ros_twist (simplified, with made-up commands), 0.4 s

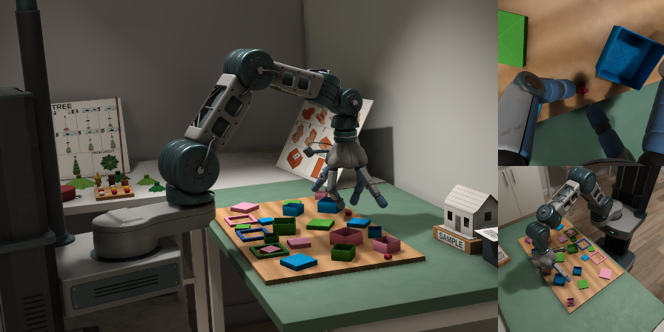R 665 15 53, 0 0 -100, 99 17 0, 24, tips 0 -21 157, 124 0 138, 0 22 157, -124 0 138. Base. Camera -341 -1416 535, 44 87 -21, 89 -46 -6

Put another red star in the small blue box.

twist: {linear: {x: 0.002, y: 0.002, z: -0.051}, angular: {x: 0.00, y: 0.00, z: 0.00}}
gripper: {position: 0.024}
thumb: {thumb_x: 0.000, thumb_y: 0.000, thumb_z: 0.000}
index: {index_x: 0.000, index_y: 0.000, index_z: 0.000}
middle: {middle_x: 0.000, middle_y: 0.000, middle_z: 0.000}
ring: {ring_x: 0.000, ring_y: 0.000, ring_z: 0.000}
cmd_vel: {linear: {x: 0.000, y: 0.000}, angular: {z: 0.000}}
